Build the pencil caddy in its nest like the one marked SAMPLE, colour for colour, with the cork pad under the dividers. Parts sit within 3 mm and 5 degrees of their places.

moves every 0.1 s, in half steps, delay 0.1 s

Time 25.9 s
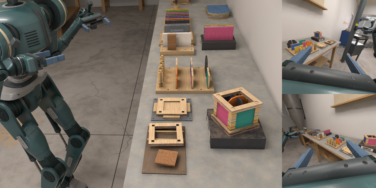C530 R412612524575508565565485426110e334671504 L435630653547507412412509454110e356674680

hold
R500494500 L500494500
R500480500e502482499 L500480500e501482502
R500464500e500464500 L500464500e500464500
R500452500e499452498 L500452500e501454502
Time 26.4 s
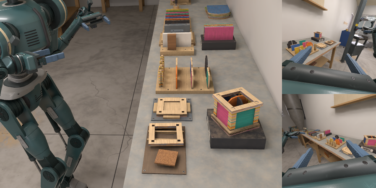C530 R412609524575508565565485426110e335670503 L435627653547507412412509454110e357673680

R500450500e501452495 L500450500e502454503
R500454500e502456499 L500454500e501456502
R500468500e495464510 L500468500e495458491
R500486500e495480510 L500486500e495476491
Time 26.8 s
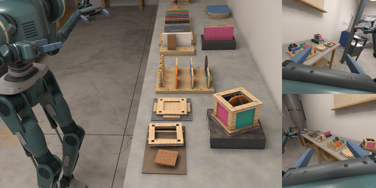C530 R412599524575508565565485426110e335660503 L435617653547507412412509454110e357664681

hold
hold
hold
hold
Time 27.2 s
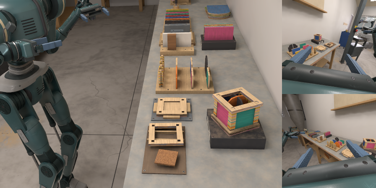C530 R412599524575508565565485426110e334658504 L435616653547507412412509454110e356661680

hold
B504497500
B511491501
B520484502
B528478503
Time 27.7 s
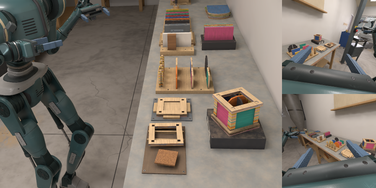C530 R414598522575508565566485426110e335658502 L436616650547507412412509454110e358661678

B535473504
B540469505
B544466505
B546465505
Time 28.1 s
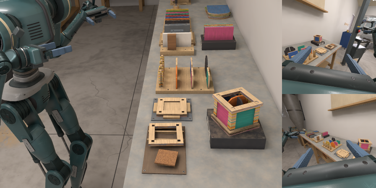C530 R426599507575508566566485427110e346658488 L447616636548507413412509453110e366661664

B547464505
B546464505
B544466505
B540469505
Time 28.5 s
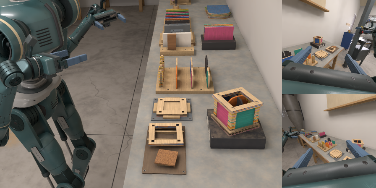C530 R441599488574508567568485428110e362658467 L460616616549507413413509451110e379661644

B535473504
B528478503
B520484502
B512491501
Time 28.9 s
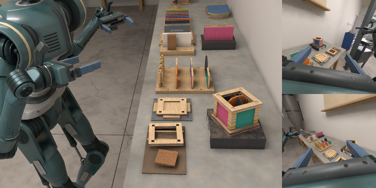C530 R452599474573508568568485429110e374658452 L470616603550507414414509450110e389661628

hold
hold
hold
hold
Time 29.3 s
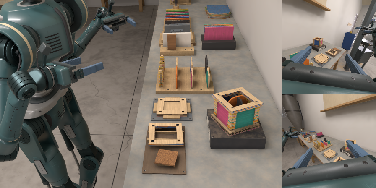C530 R454599473573508568568485429110e376658449 L471616602550507414414509450110e392661625

hold
hold
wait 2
L502496499497500499500
L503486498493500500500e501498506
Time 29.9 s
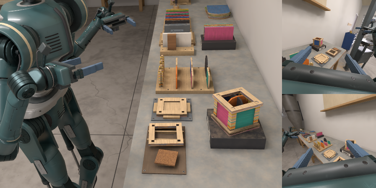C530 R454599472573508568568485429110e376658449 L471616602550507414414509450110e391661625

L506476499485500502500e500496512
L510464497479502503500e501494518
L511452496473502505500e505492520
L514440496465502507500e505490523
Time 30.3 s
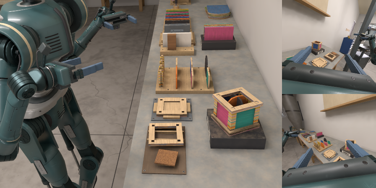C530 R454599472573508568568485429110e376658449 L473610601550497413413502450110e392660627

L516432500457504510500e505488527
L519426505450506514500e507486531
L521420511444508520500e506484534
L526418517438510526500e508482537
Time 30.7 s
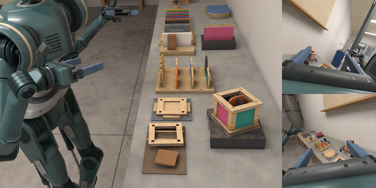C530 R454599472573508568568485429110e376658449 L476596601548474416412479457110e393658633

L533420524433512531500e511480538
L543426532428516539500e512478539
L553438541425518545500e512474539
L563452546423518551500e513472541
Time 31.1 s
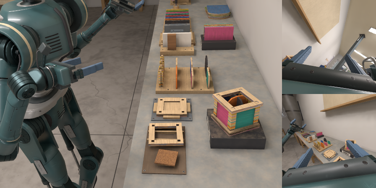C530 R454599472573508568568485429110e376658449 L483579607549448430419443486110e395653642

L576472548422516556500e513472541
L586494549422516564500e515470540
L593518546422516568500e517468539
L596544540424512572500
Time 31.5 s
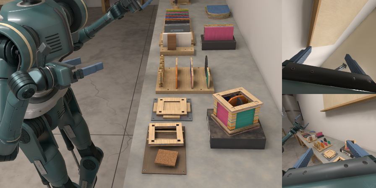C530 R454599472573508568568485429110e376658449 L499575616567440455451420535110e399647651

L594570532428510574500
L587592524432506576500
L574608518437502578500
L560622510442498577500
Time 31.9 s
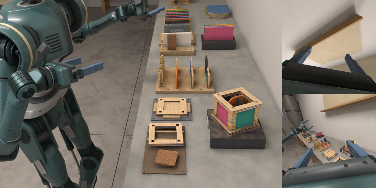C530 R454599472573508568568485429110e376658449 L518591622591466475496435576110e403639658

L543630505449494575500
L523632500457490572500
L508626498464488568500
L493616497470486562500e520472518
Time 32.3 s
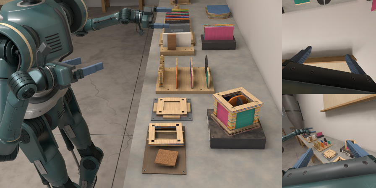C530 R454599472573508568568485429110e376658449 L526617623598510485518471594110e407632664

L486606499476486557500e518472517
L478592499481486549500e515476514
L475576501485488542500e513480511
L477560500490490534500e512484509
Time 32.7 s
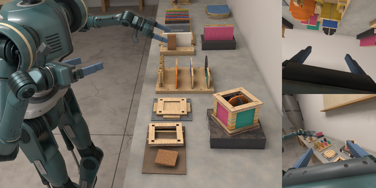C530 R454599472573508568568485429110e376658449 L522638623589544490515494599110e410627667

L482542501494492525500e510488505
L488524500498494515500e507494503
L493512500e504494502
L497502499499500503500e501496502
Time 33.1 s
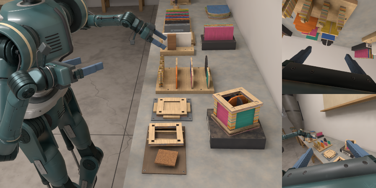C530 R454599472573508568568485429110e376657449 L519646623581558492510500600110e412625668

hold
L501500502
hold
Le497520490
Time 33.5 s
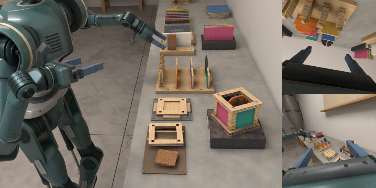C530 R454599472573508568568485429110e376657449 L519646623581558492510500599110e412624669

Le494546475
Le493566462
Le494572452
Le497572448
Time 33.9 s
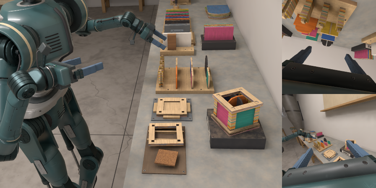C530 R454599472573508568568485429110e376658449 L519646623581558492510500599110e411632664

Le500570442
L500502500e504568437
Le505554446
hold
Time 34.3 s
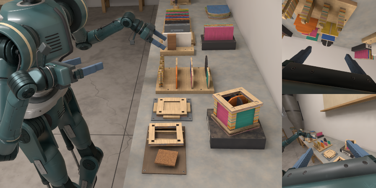C530 R454599472573508568568485429110e376657449 L519646623581558492510500599110e411647652

hold
hold
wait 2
R501494502504498500500
R501486506509498499500e502500499
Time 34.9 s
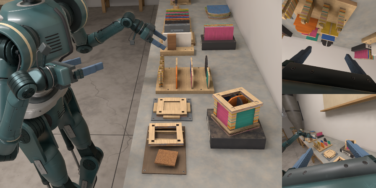C530 R454599472573508568568485429110e376658449 L519646623581558492510500600110e412650649

R503476510515496498500e501498497
R504466514523492495500e502498496
R506456513529490494500e507498496
R506448513537490496500e507498496
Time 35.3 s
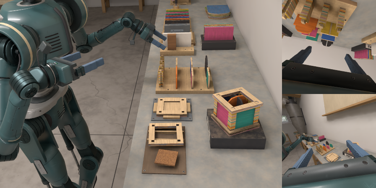C530 R454594474571499571571491430110e377657448 L519646623581558492510500600110e412650649

R506438513545488496500e508498493
R505432509553484499500e509496492
R507428500558482500500e512496493
R510426489563480504500e512494493
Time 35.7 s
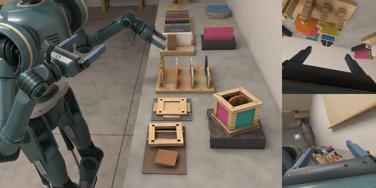C530 R455582477564475573577511437110e379656447 L519647623581558492510500600110e412650649

R514426480570478507500e512494493
R521432469575476513500e512494493
R531442458579476518500e514494492
R542452446582476523500e515494491
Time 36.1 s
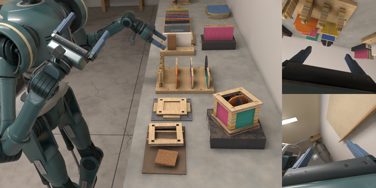C530 R458566473555444562583541462110e381655445 L519646623581558492510500600110e412650649

R555468436585474528500e515492491
R566490432588474533500e513492490
R580514431588476538500
R588538433587478543500
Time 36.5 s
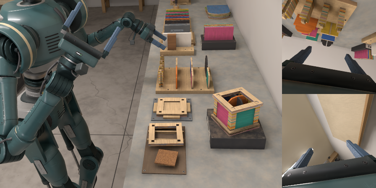C530 R469559461559426532575565511110e385653442 L519646623581558492510500600110e412650649

R596564438587482548500
R597590448585484552500
R593612460580488555500
R584630473575492558500
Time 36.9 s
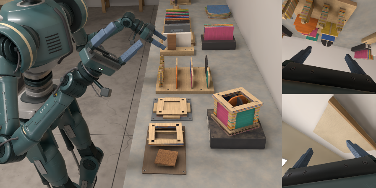C530 R488571449580440498548562562110e387651440 L519646623581558492510500600110e412650649

R570646484571496560500e510490489
R553654496567498560500e510488489
R535658504559502560500e509488488
R519656512552506560500e510488489
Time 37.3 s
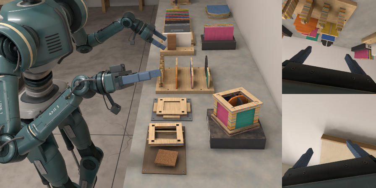C530 R503600445597483481523535591110e389650438 L519646623581558492510500600110e412650649

R502650515545508559500e510488489
R488638519539510556500e508488490
R476624519534510552500e508490490
R469608519526510547500e508492493
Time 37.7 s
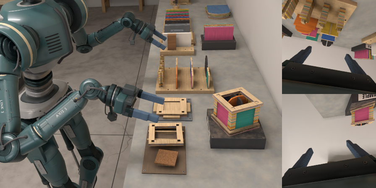C530 R505632448593530479519511598110e391648436 L519646623581558492510500600110e412650649

R464594517521510543500e506494494
R464578514516510537500e506494494
R467562511511508531500e505494497
R473546509510506524500e503496498
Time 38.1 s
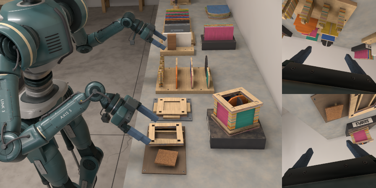C530 R498652452577560480524501597110e392646435 L519646623581558492510500600110e412650649

R479532508508504516500e503498498
R488516503503504510500e503498498
R496506500
hold
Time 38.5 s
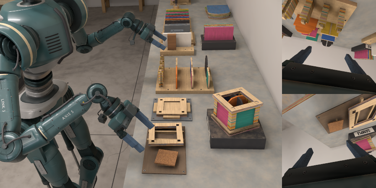C530 R493659453568571481528500596110e392646434 L519647623581558492510500600110e412650649

hold
hold
R513512506500498500474
R528526511
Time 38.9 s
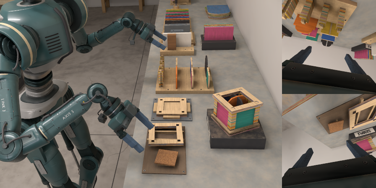C530 R494659453568571480528500596110e392646434 L519646623581558492510500600110e412650649

R542540519 L500500500
R551546523
R551550523
R547544520
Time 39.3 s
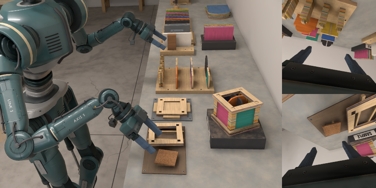C530 R503668458568571481527500596084e398649440 L519646623581558492510500600110e412650649

R535534516
R525524511
R512512504
R503504501
